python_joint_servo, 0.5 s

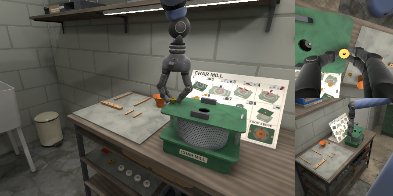R joints 112 41 -122 91 -72 16 23, 841 -352 203, 0 1 -100, -42 91 1, 21, tips 0 -24 176, 15 20 178, -15 19 178. Torso joints 738. Base. Camera 351 -758 433, 61 71 -35, 76 -65 1
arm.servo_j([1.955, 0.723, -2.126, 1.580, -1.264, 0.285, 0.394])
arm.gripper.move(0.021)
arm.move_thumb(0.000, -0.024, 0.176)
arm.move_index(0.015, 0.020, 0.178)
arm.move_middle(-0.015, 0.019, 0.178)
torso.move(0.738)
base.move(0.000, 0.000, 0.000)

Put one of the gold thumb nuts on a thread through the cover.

arm.servo_j([1.944, 0.726, -2.112, 1.578, -1.272, 0.278, 0.477])
arm.gripper.move(0.020)
arm.move_thumb(0.000, -0.025, 0.176)
